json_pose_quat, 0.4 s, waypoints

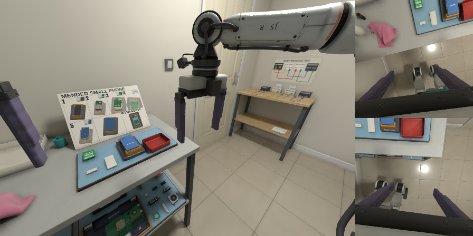R 391 -280 217, 0 0 -100, 0 -100 0, 128. L 417 141 261, 0 0 -100, 0 -100 0, 128. Base. Head -32 25. Camera 148 -49 415, 77 -48 -42, -53 -85 0
{"right": {"position": [0.391, -0.280, 0.217], "rotation": [0.000, 1.000, -0.001, 0.000], "gripper": 0.128}, "left": {"position": [0.417, 0.141, 0.261], "rotation": [0.000, 1.000, 0.000, 0.000], "gripper": 0.128}, "base": [0.000, 0.000, 0.000], "head": [-0.555, 0.433]}

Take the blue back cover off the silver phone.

{"base": [0.009, 0.000, -0.022]}
